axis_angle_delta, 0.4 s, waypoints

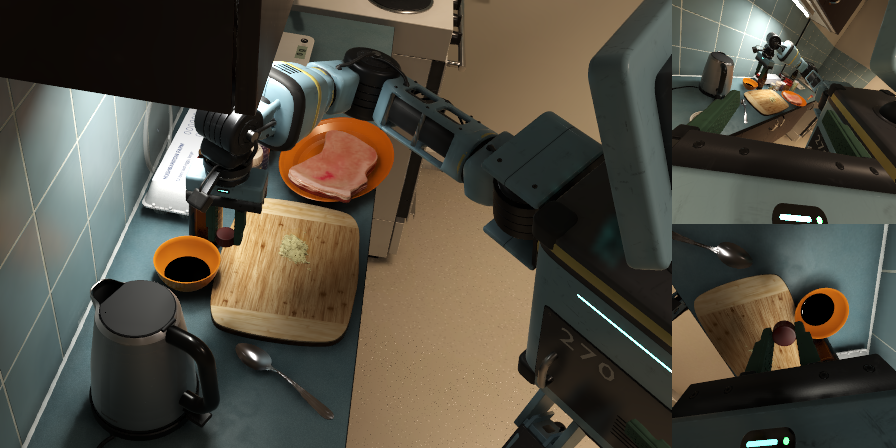R 372 -534 159, 1 0 -100, 70 -72 0, 28. L 382 86 377, -15 -99 -7, -95 13 27, 110. Camera 848 180 992, -52 -52 -68, -78 62 12

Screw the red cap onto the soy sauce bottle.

right position: -4.0 -4.9 5.6; rotation: -0.01 0.00 1.00 44.3; gripper: 0.1
left position: 0.0 0.0 0.0
